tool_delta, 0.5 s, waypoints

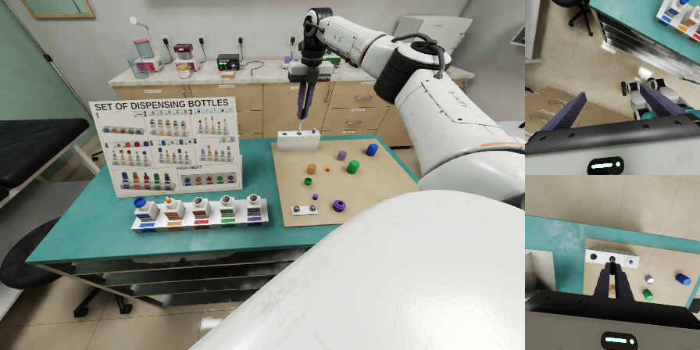R 150 314 623, 0 100 0, 100 0 6, 11. L -404 231 -52, 0 100 0, 81 0 59, 128. Base. Head -36 46. Camera 482, 0 72 69, 100 0 0

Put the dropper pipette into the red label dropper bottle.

R448444443500500500497 L500500500 B500500500
